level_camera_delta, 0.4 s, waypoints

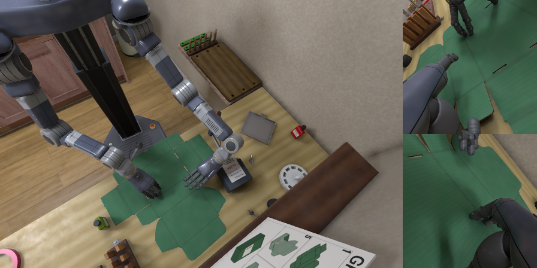R -168 940 181, 3 100 -2, 84 -3 -54, 96, tips 15 -15 122, 20 99 126, 3 110 123, -12 105 122, -28 103 103. L 78 918 237, -2 100 -2, 80 3 60, 96, tips 16 -21 107, 27 -144 97, 5 -154 102, -18 -145 98, -38 -123 85. Base. Camera 953, 7 90 42, 100 -7 0

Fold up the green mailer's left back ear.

R494525503502500503494t501522505i500495501m501490502r500501500l500500500 L494531494498500503500t500500499i500500500m500501500r500501501l500500500 B500500500
